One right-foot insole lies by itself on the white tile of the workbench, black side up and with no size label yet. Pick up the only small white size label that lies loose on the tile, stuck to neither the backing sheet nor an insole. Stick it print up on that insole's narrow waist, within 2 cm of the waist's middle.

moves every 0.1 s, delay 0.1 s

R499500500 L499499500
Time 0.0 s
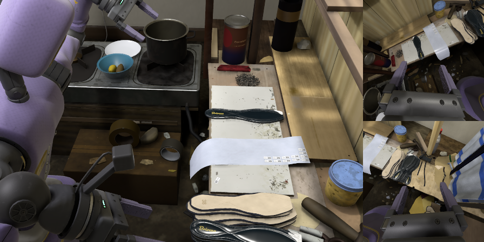C542 R493615318579559515536474410068e420621283 L481609459579560487458538417068e419627484

hold
L500500498499502500500
L501501494498504499500
L503501491497506498500
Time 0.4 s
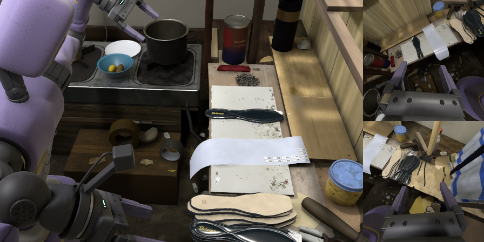C542 R493615318579559515536475410068e420621283 L482609458579560485457537418068e419627484

L504501487496508498500
L505502484494511497500e503507499
L506501481492513496500e504507499
L507500478490514495500e503508499
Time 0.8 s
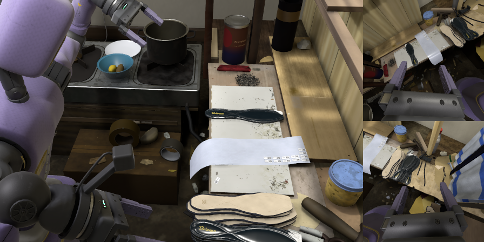C542 R493615318579560515536475410068e420621283 L485610451578554467445532423068e419630484

L507498475487516494500e503510499
L506495474484517493500e505510498
L506492473482516492500e505512498
L506489473480515490500e507514497
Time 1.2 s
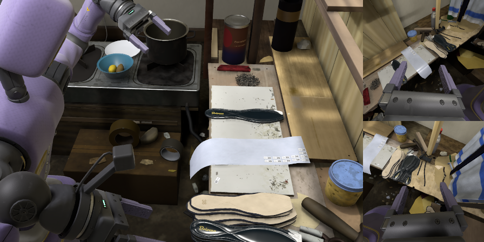C542 R493615318579559515536475410068e420621283 L488609441572539442432523431068e421633483

L506486474477515489500e507513497
L507483477474513490500e509514496
L509481481472510490500e511514495
L512480485470508491500e514516494
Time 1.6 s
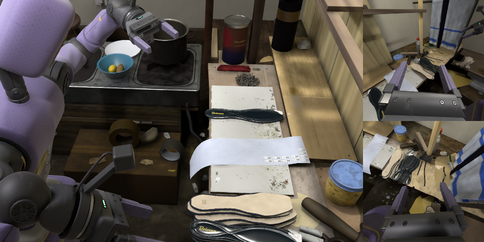C542 R493615318579560515536475410068e421621283 L492603430561503421421511440068e424639482

L515481490469505494500
L520484494468502497500
L525490495469498501500e519514490
L529498495472496505500e520510490
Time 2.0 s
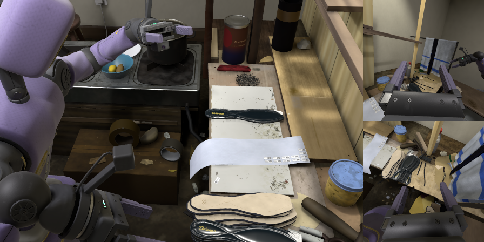C542 R493615318579560515536474410068e421621283 L500596426555462426418490444068e431646479

L532508493475494509500e521510489
L536518489479492514500
L537527483485492518500
L534536477491492521500e524503487
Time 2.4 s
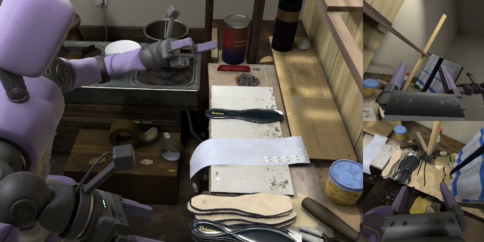C542 R493615318579560515536475410068e420621283 L517603420571451450430454446068e442651473

L530545473497492524500e524501486
L524552469503493525500
L516557467509493525500
L509560468514494525500
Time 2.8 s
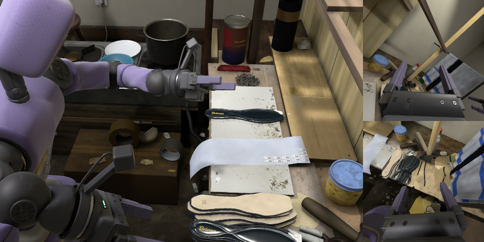C542 R493615318579560515536475410068e420621283 L528621409587476458453435440068e449651469

L502561472518496524500e520492488
L495559477521497523500e519490490
L490556484523498521500e517490490
L487552491524498518500e515490490
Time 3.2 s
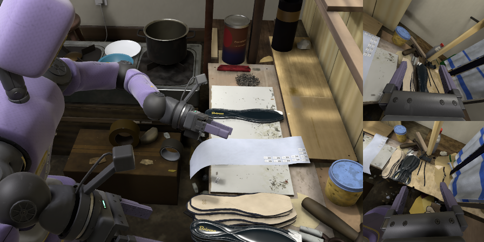C542 R493615317579560515536475410068e420621283 L529648397591519464480444420068e458648464

L485546497524499516500e514490491
L484540503524499514500e512491492
L485534507522499512500e510492492
L486528509520500510500e508492495
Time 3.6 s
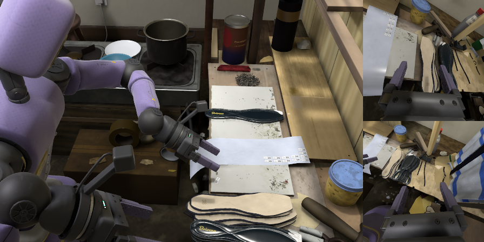C542 R493615317579559515536475410068e420621283 L522669397583552481492477403068e464643460

L488522510517500509500e507493495
L490515510514499507500e506495495
L492510508510499505500e505496496
L495506506506500503500e503497498
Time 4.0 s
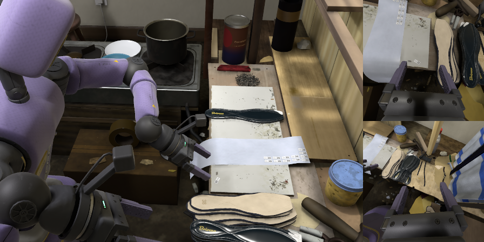C542 R493615317579560515536475410068e420621283 L518677401577563494494497400068e467641458

L497503503503500501500
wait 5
L499499501
hold
L499498501
hold
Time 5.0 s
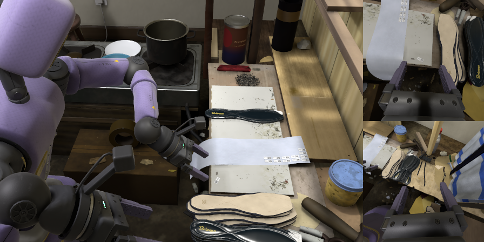C542 R493615317579559515536475410068e420621283 L517678402577564495494500400068e467641458

L499499501
L499500501500500501460
L501502500501502505460
L504503500502505508460
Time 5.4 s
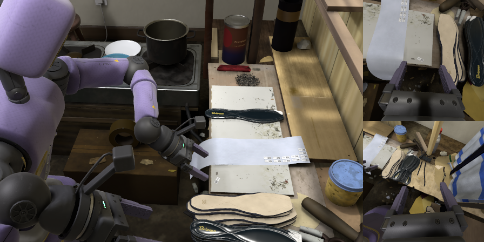C542 R493615317579559515536475410068e420621283 L517678402575565495494500400068e467640458

L507505500504506511460
L508506500504507514465
L507506499504507515500
L507506500504507514500
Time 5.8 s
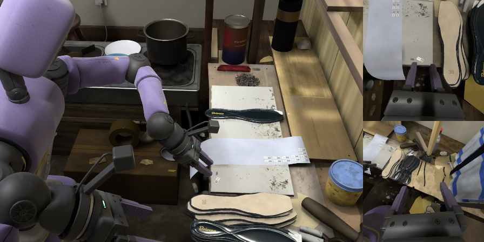C542 R493615317579559515536475410068e420621283 L520680402564577493485503401019e469637457

R498499500 L507506500504508514500
L506506500504508514500
L506506500504507514500
L506506500504507514500
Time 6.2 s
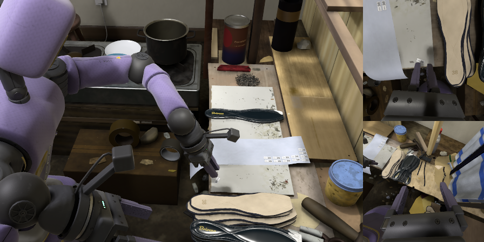C542 R493615317579559515536475410068e420621283 L524684401542590492472505404013e473634450

L506507500504507514500
L505507501504507514500
L504507501504508514500
L504508501503507514500
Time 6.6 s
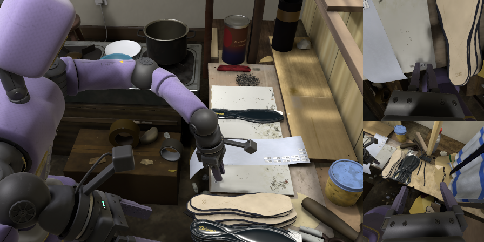C542 R493615317579559515536475410068e420621283 L527687401520598495461503408013e477634441

L502507501503505510500
L500506501502504506500
L499505501501502503500
L499503501
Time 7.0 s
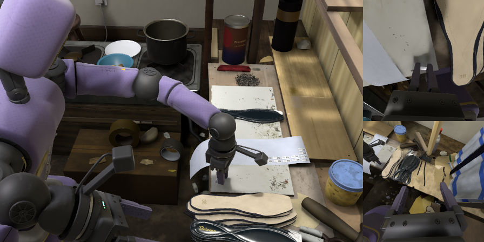C542 R493615317579559515536475410068e420621283 L528690401506600497454500411013e478635433

L499501501
hold
L498500501
hold
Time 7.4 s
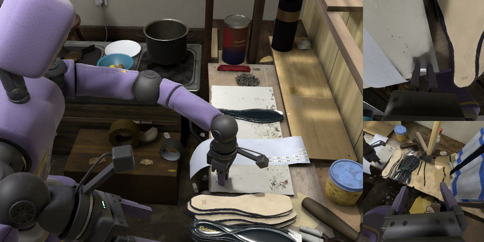C542 R493615317579559515536475410068e420621283 L529692401505600497453500412013e478635432

hold
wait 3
L497499501
hold
hold
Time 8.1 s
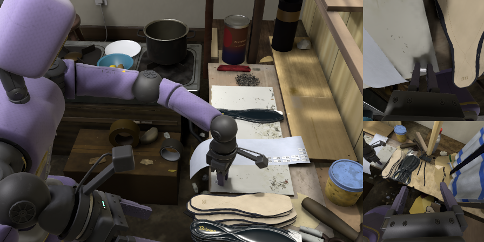C542 R493615317579559515536475410068e420621283 L528692401506600497453500412013e478635432

L498499501
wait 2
L499500501
L499501501
L499501501
L498501501
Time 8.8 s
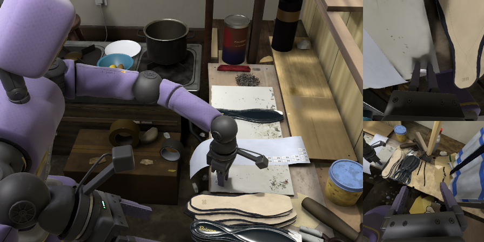C542 R493615317579559515536475410068e420621283 L529692401505600497453500411013e478636432

L498501501
L498501501
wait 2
L498500501
L497501501
hold
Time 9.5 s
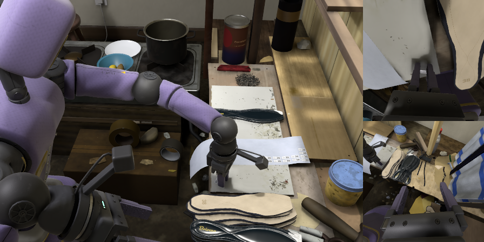C542 R493615317579559515536475410068e420621283 L529693401506600497453500411013e478636432

hold
hold
L496501502
hold
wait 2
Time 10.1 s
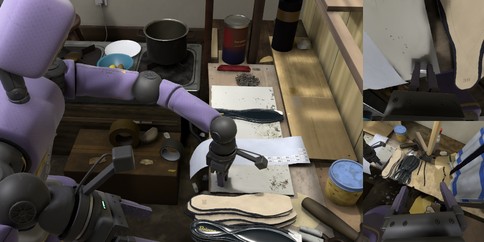C542 R493615317579559515536475410068e420621283 L528693401506600497453500412013e478636433

hold
hold
hold
hold
L496501502
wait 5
L496501502
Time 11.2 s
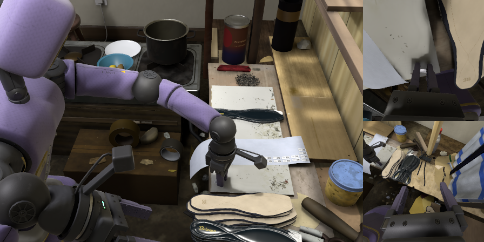C542 R493615317579559515536475410068e420621283 L528693401506600497453500411013e478636433

hold
hold
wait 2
L497501501
L497501502500499500500
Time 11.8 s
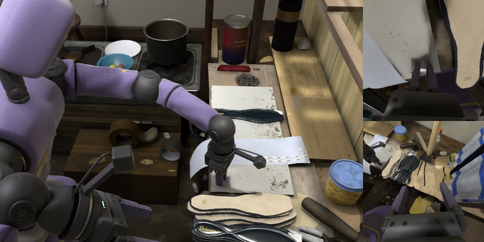C542 R493615317579559515536475410068e420621283 L527693402506600497453500412013e478636434

L497501502500498500500
L498501501500498500500
L498501501
L497501501500498500500
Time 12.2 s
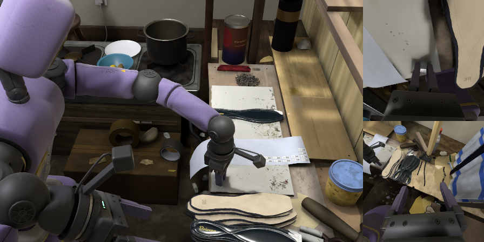C542 R493615317579559515536475410068e420621283 L527693402505600497455500410013e478636434

hold
L497501501500499500500
L497501501500498500500
hold
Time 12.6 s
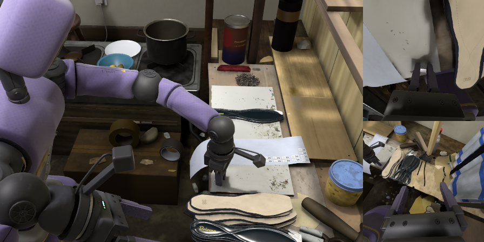C542 R493615317579559515536475410068e420621283 L527693402506600498457500410013e478636434

L498501502500499500500
L498501502500499500500
hold
hold
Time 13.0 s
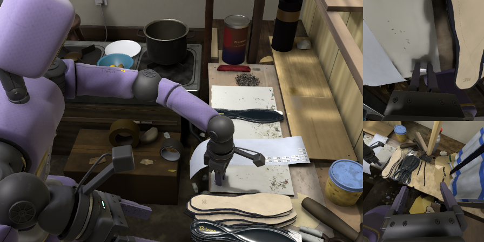C542 R493615317579559515536475410068e420621283 L527693402506600498459500409013e478636435

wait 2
L497501501500499500500
L497501501500498500500
L497501501500497500500
hold
L497501501500498500500
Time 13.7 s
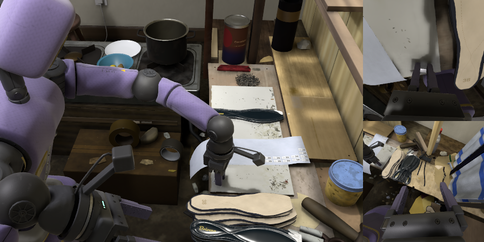C542 R493615317579559515536475410068e420621283 L527693402506600498462500408013e478636435

L497501501500497500500
hold
L498501502500498500500
L498501502500497500500
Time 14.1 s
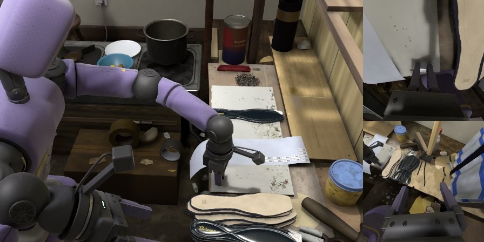C542 R493615317579559515536475410068e420621283 L526693402506600498465500407013e478636435

L497501502500497500500
L497501502500498500500
L497501501500498500500
L498501501500497500500
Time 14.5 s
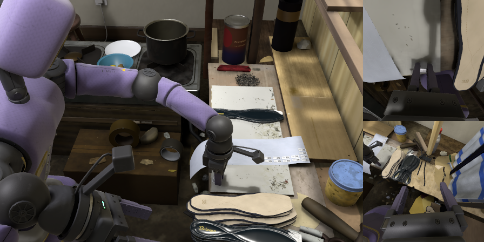C542 R493615317579559515536475410068e420621283 L526693403506600498468500405013e478636436

hold
L497501502500498500500
L497501502500497500500
L497501501500497500500
